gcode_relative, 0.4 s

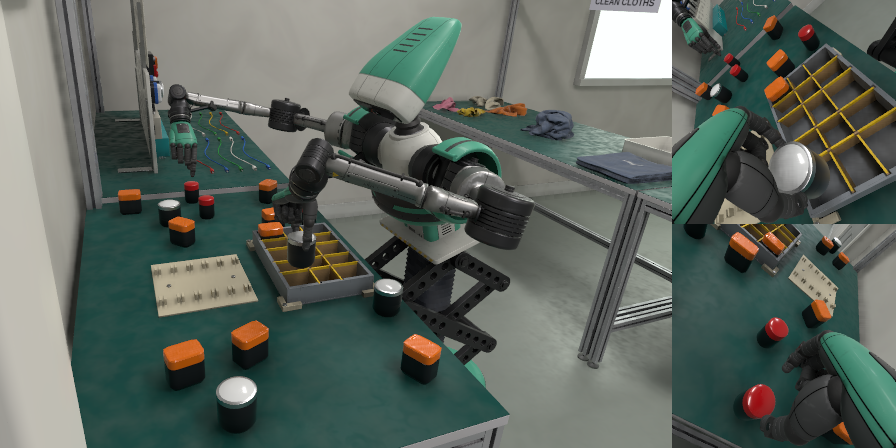R 566 -438 107, 0 1 -100, 8 100 1, 36, tips 15 12 125, 15 81 126, 6 43 74, -10 41 66, -21 39 59. L 476 177 140, 1 0 -100, 9 100 0, 36, tips 15 -11 124, 15 -79 126, 6 -45 62, -10 -43 56, -22 -42 51. Camera 864 1050 590, -43 -81 -40, -89 45 5

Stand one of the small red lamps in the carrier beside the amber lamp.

T1 G91 G1 X0.7 Y-2.0 Z-6.3 A0.0 B0.0 C0.0 S36.1
T2 G91 G1 X0.6 Y0.0 Z-2.9 A0.1 B0.3 C0.0 S21.2
